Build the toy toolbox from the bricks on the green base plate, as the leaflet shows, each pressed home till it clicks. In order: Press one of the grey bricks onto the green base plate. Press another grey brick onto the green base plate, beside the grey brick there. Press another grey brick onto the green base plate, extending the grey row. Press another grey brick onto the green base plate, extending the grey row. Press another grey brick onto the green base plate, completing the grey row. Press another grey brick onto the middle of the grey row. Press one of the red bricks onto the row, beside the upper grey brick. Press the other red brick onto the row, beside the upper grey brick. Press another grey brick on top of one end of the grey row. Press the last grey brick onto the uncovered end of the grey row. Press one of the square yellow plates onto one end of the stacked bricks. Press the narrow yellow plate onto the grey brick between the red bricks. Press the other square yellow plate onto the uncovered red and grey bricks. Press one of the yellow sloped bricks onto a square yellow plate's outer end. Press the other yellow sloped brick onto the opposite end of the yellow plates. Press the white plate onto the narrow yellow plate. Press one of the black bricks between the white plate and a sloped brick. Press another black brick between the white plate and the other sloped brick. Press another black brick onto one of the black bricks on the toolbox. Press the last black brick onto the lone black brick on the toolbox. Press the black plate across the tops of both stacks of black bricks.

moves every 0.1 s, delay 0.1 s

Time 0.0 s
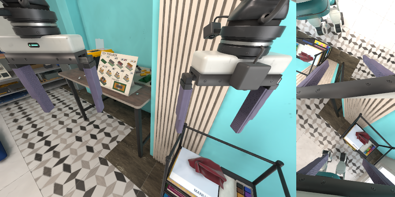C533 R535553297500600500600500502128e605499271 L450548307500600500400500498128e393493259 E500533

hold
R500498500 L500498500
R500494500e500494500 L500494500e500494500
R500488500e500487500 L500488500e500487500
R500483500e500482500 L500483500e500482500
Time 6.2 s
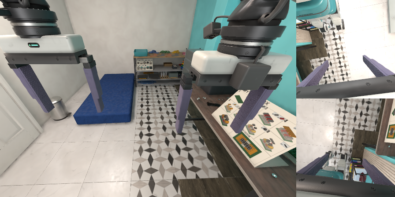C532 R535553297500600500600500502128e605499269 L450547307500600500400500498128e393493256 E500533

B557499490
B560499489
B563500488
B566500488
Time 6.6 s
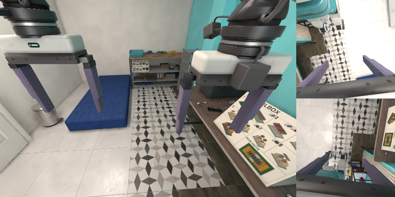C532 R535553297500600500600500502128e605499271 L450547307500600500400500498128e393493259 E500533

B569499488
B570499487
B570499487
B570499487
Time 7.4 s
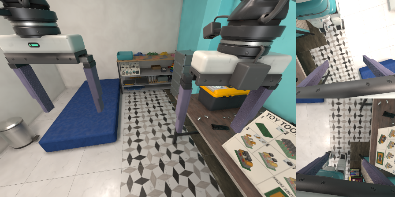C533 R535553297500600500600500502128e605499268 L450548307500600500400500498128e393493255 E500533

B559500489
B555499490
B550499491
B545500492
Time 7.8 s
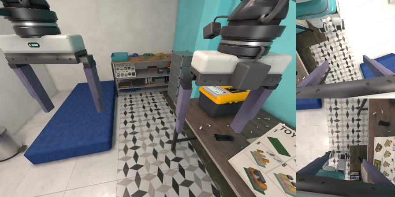C533 R535553297500600500600500502128e605499268 L450548307500600500400500498128e393493256 E500533

B539500493
B533500494
B527500495
B520500496
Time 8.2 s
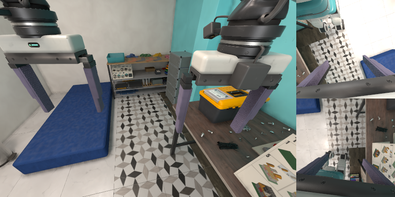C533 R535553297500600500600500502128e605499271 L450548307500600500400500498128e393493259 E500533

B513500497
B507500499
B502500498
B501500494
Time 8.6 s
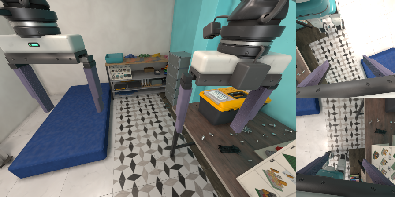C533 R535553297500600500600500502128e605499271 L450548307500600500400500498128e394493259 E500533

B503500487
B505500481
B506500475
R501500500 B508500469
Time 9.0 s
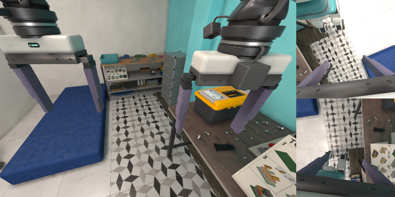C533 R535553297500600500600500502128e604499272 L450547307500600500400500498128e393493258 E500533

B509499463
L501500501 B510499457
B511500452
B513500448
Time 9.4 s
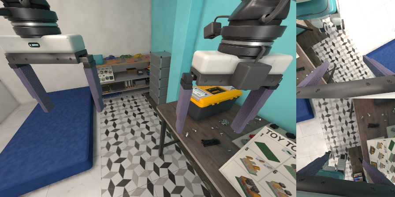C533 R536553297500600500600500502128e605499271 L450547307500600500400500498128e393493259 E500533

B514499443
B515499438
B515499434
B516499431
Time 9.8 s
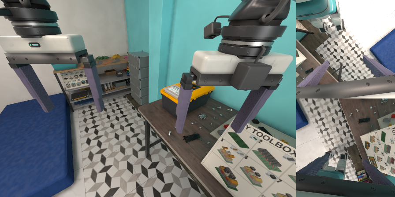C533 R536553297500600500600500502128e604499273 L450547307500600500400500498128e392493256 E500533

B517499428
R501500500 B518499425
L501500501 B518498422
B519498420
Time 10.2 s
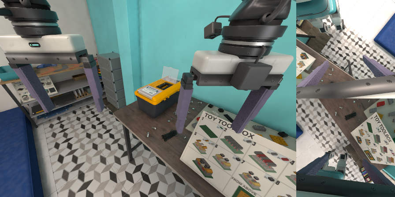C533 R536553297500600500600500502128e606499271 L450547308500600500400500498128e394493259 E500533

B519499419
B519499419
B519499418
B520498418
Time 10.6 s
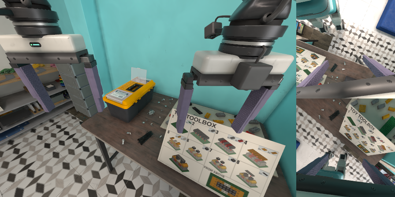C533 R536553297500600500600500502128e606499271 L450547308500600500400500498128e394493259 E500533

B519498418
B519498419
B519499421
B518499423
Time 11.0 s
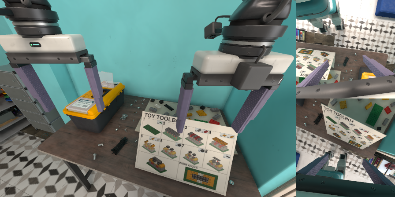C533 R536553297500600500600500502128e605499271 L450547308500600500400500498128e394493260 E500533

B517499425
B517499428
B517499431
B516499434
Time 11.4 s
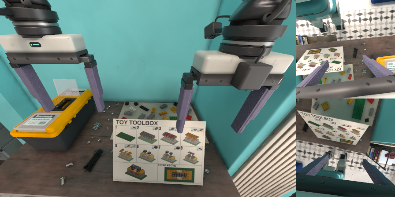C533 R536553297500600500600500502128e604499273 L450547308500600500400500498128e393493256 E500533

B514499439
L500500499 B513499443
B512499448
B511500453
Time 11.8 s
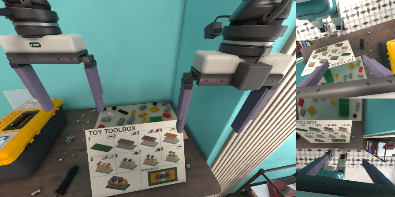C533 R536553297500600500600500502128e605499271 L450547308500600500400500498128e394493259 E500533

R499500500 B510500458
B509500464
B507500470
L499500499 B506500475
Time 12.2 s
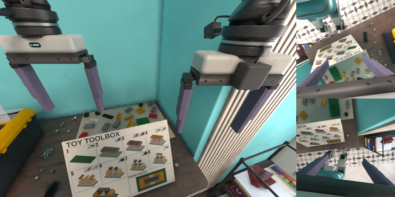C533 R536553297500600500600500502128e605499271 L450547307500600500400500498128e394493259 E500533

B504500481
B503500488
R499500500 B501500494
hold
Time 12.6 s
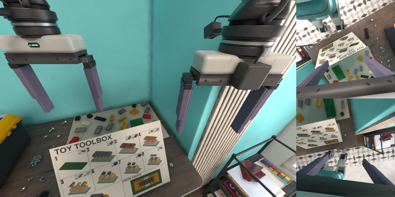C533 R535553297500600500600500502128e605499271 L450547307500600500400500498128e393493259 E500533

hold
hold
hold
L489503496500493500500
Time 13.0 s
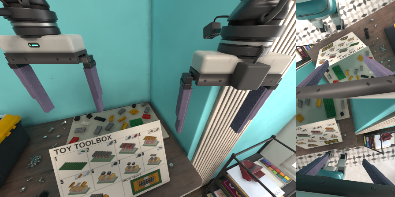C533 R535553297500600500600500502128e605499271 L450547307500600500400500498128e393493259 E500533

L477507491500485500500
L465509487500478500500
L458511485500473500500e471515473
L455513484500471500500e471519470
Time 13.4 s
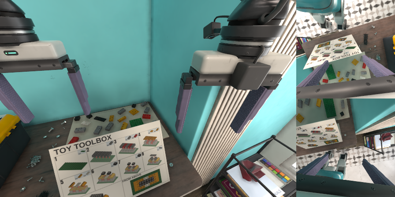C533 R535553297500600500600500502128e605499271 L438551303500600500404500472128e386497253 E500533

L455513483499471500500e471528474
L454512483499471501500e472534477
L454512484500471501500
L455512483500471501500e478539477
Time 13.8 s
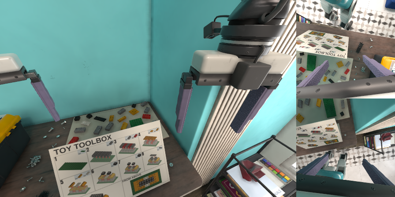C533 R535553297500600500600500502128e605499271 L415557294501600501430501428128e370513238 E500533

L456512483499472501500
L466509488499478501500
L478506493500486501500
L489502496500493501500
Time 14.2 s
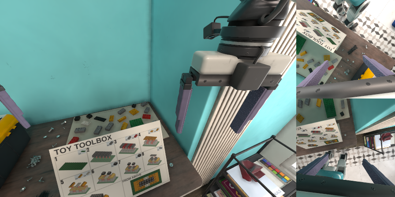C533 R535553297500600500600500502128e605499271 L401562288500600500458501409128e365527230 E500533

hold
hold
L500500501
hold
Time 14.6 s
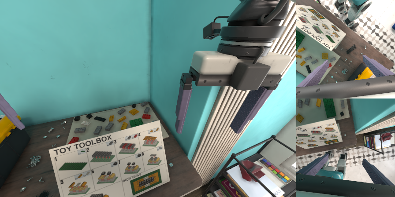C533 R535553297500600500600500502128e605499271 L400562288500600500460500408128e365528230 E500533

hold
B500500497
B500500486
B500500471
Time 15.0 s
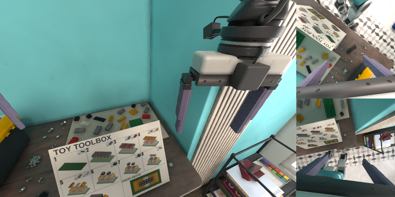C533 R535553297500600500600500502128e605499271 L400562288500600500460500408128e365527230 E500533

R501500500 B500500457
L501500501 B500500446
R501500500 L501500501 B500500438
B500500432
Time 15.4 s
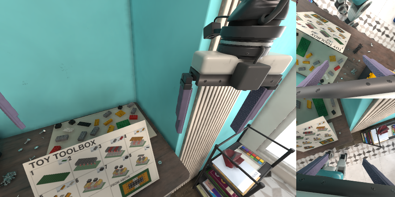C533 R535553297500600500600500502128e604499274 L400562288500600500460500408128e364527227 E500533

L501500500 B500500430
B500500432
B500500437
B500500445
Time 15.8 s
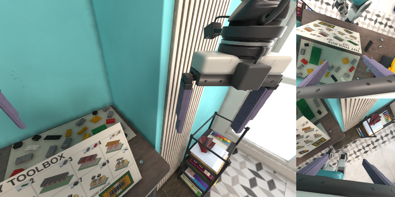C533 R536553297500600500600500502128e605499271 L400562288500600500460500408128e365527230 E500533

B500500456
B500500469
L499500499 B500500484
R499500500 B502500491
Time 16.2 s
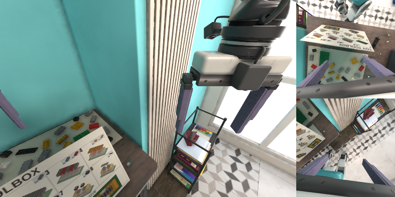C533 R535553297500600500600500502128e605499271 L400562288500600500460500408128e365527230 E500533

L498500499 B507500484
L500500501 B514500468
B520499452
B524498441
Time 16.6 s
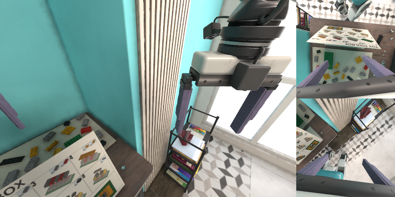C532 R535553297500600500600500502128e605499271 L400562288500600500460500408128e365527230 E500533

R501500500 L501500501 B526498437
R501500499 B525499438
B522499444
B518499455
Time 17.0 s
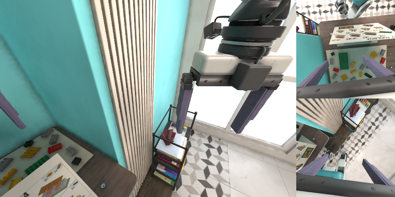C533 R536553296500600500600500502128e605499271 L400562288500600500460500408128e365527230 E500533

B512500470
L499500499 B505500487
R498499499 L498500497
hold
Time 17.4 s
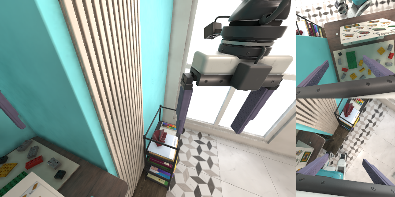C533 R535553297500600500600500502128e605499271 L400562288500600500460500408128e365527230 E500533

hold
hold
E501500
E513501
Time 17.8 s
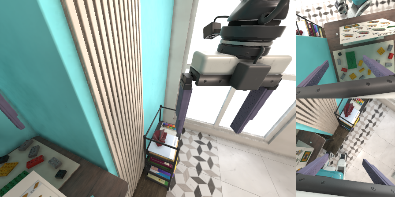C533 R535553297500600500600500502128e605499271 L400562288500600500460500408128e365528230 E500533

E537504
E569507
E600510
E625512
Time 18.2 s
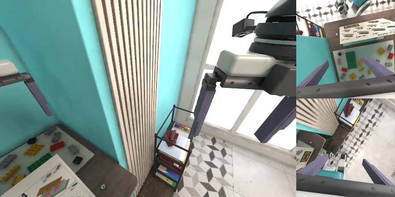C534 R551553286500600500597500477128e613498244 L418561311500600500438500421128e370527264 E514534

E642513
E648514
E644513
E629512
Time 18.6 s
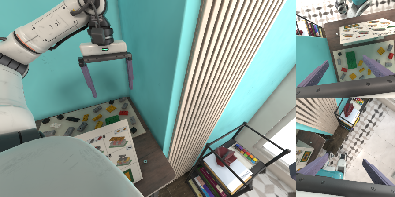C537 R576551245500600500565500424128e601497175 L483560345500600500404500473128e417526335 E551538

E604510
E572507
hold
hold
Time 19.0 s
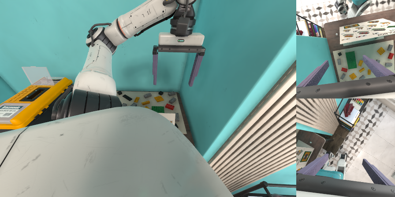C539 R577550218500600500534500406128e575496143 L526559343500600500400500509128e460525358 E571540

hold
hold
hold
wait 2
L504503511499492500460
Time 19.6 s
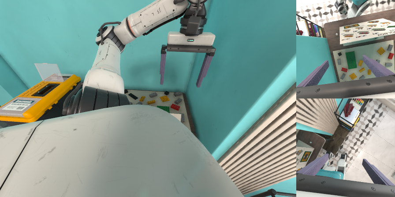C539 R577550215500600500531500405128e572496141 L530559343500600500401500512128e464525359 E573540

L509507523499484500460
L513518531498477500460
L515528535498471500500
L514534536498468499460
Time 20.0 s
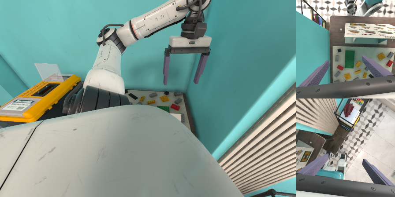C539 R577550215500600500531500405128e572496141 L534565353500600497401500484111e465526360 E573540

L514537536498468498460
L514538535498468498460
L514538534499468498461
L514539533499468498500
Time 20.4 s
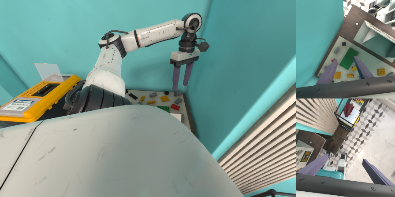C539 R577550215500600500531500405128e572496141 L540581369504600494421499439052e465530360 E573540

L514539533499468497500
L514540532499468497500e507508502
L514540532500468497500e510507502
L514540532500468497500e511504501
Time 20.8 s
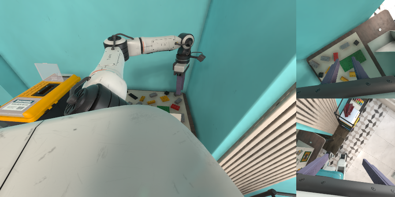C540 R577550215500600500531500405128e572496141 L546601386509599496465499406046e469533361 E573540

L514539532500468496500e513504501
L514540531500468496500
L514540531501468496500
L514540532502467497500
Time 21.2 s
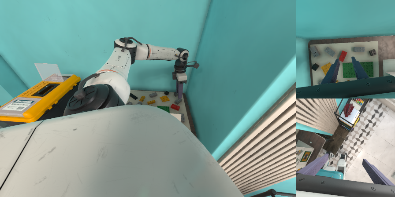C539 R577550215500600500531500405128e572496141 L551619400515599501513499401046e478535362 E573540

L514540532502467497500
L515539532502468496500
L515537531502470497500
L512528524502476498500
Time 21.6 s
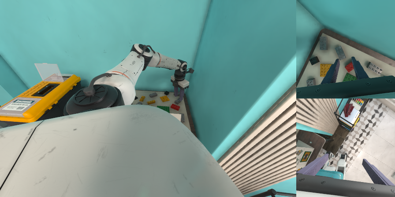C539 R577550215500600500531500405128e572496141 L556634413515598510554500416046e490539361 E573540

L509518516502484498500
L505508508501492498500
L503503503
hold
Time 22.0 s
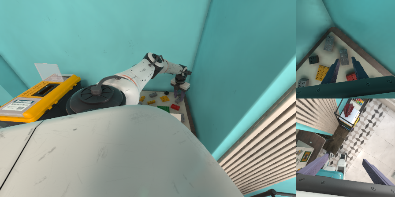C539 R577550215500600500531500405128e572496141 L558641419515598514570500429046e501547358 E573540

hold
L502498504503499497500
L503496509507498494500
L505497513510498491500
